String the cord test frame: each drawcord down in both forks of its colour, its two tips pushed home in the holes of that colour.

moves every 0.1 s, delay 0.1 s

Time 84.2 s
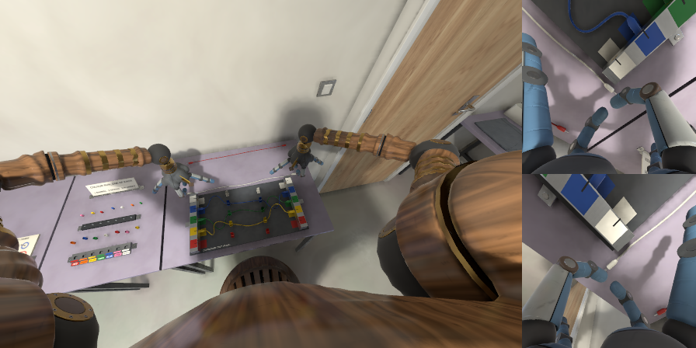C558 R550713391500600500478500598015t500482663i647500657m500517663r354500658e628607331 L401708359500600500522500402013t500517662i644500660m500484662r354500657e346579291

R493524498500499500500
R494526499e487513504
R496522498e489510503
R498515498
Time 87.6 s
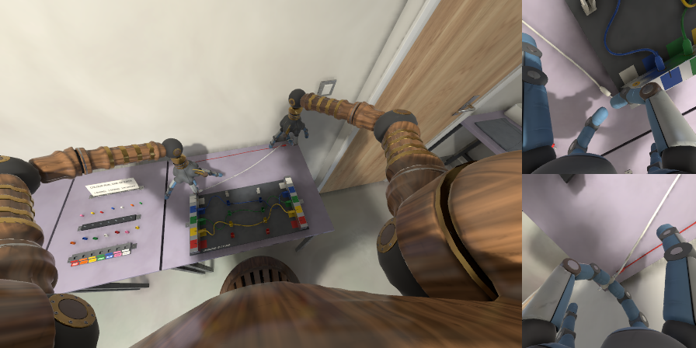C558 R541698432500600499466501594003t500488661i615500677m500511661r385500677e603597352 L413712361507599488546486412013t500517662i644500660m500484662r354500657e354587299

hold
hold
hold
hold
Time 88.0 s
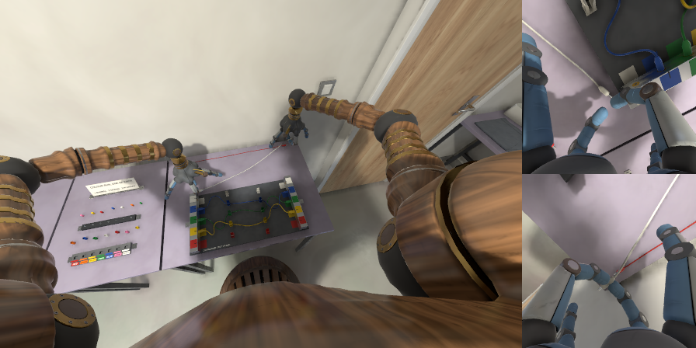C558 R541698432500600500466500594003t500488661i615500677m500511661r385500677e603598353 L413712361507599488547486413013t500517662i644500660m500484662r354500657e354588299

hold
hold
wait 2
L501502500500498500500t500503500m500496500
L502505500500494500500
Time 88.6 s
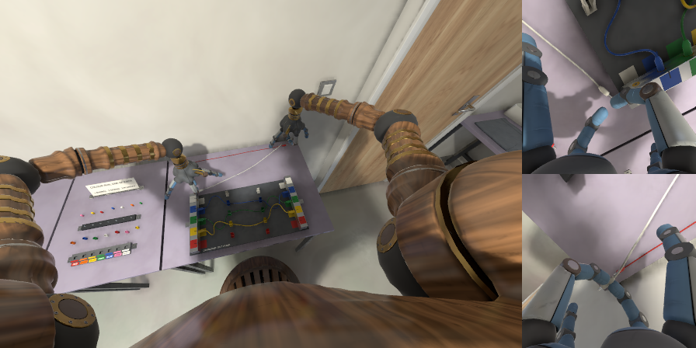C558 R541698432500600500466500594003t500488661i615500677m500511661r385500677e603598353 L413712361507599488547486413013t500517662i644500660m500484662r354500657e354587299

L504508500500491500500
L505510500500488500500
L505512501501487500500
L504513501501487500500
